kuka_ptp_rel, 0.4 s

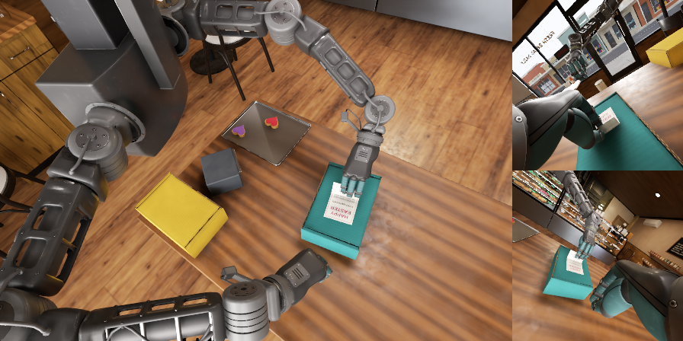R joints 69 92 -81 111 125 -36 -51, 487 -363 167, 19 19 -96, 64 72 27, 0, tips 14 42 123, 22 51 126, 4 50 125, -12 51 122. L joints 92 2 -122 51 -7 55 86, 569 -111 105, -8 -27 -96, 26 92 -28, 0, tips 15 -41 123, 21 -53 124, 5 -52 124, -12 -51 121. Torso joints 324. Base. Camera 497 -547 839, -22 53 -82, 97 18 -14

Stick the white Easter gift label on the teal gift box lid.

R: PTP_REL {A1 0.00, A2 -0.02, A3 0.00, A4 -0.05, A5 0.02, A6 -0.01, A7 -0.04}
L: PTP_REL {A1 2.24, A2 -0.93, A3 -2.35, A4 1.12, A5 -1.51, A6 -1.00, A7 2.51}
L: SET_thumb({thumb_x 0.1, thumb_y 1.6, thumb_z 1.0})
L: SET_index({index_x 0.3, index_y -1.6, index_z 0.8})
L: SET_middle({middle_x -0.1, middle_y -1.3, middle_z 0.7})
